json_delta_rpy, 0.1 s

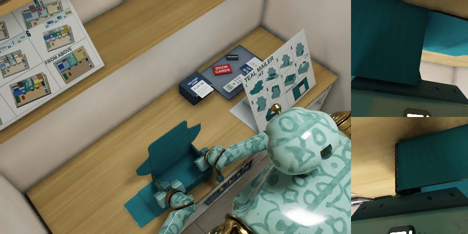R 421 -51 27, 55 -3 -84, 5 100 -1, 10. L 447 158 51, 83 -6 -56, 8 100 1, 2. Base. Camera -65 446 1365, 44 -35 -83, -67 -74 -5

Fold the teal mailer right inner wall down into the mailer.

{"right": {"position": {"x": 0.0, "y": 0.0, "z": -0.4}, "rotation": {"roll": -0.2, "pitch": 0.2, "yaw": -0.2}, "grip": 0.12}, "left": {"position": {"x": 0.3, "y": 0.2, "z": 1.5}, "grip": 0.00}}
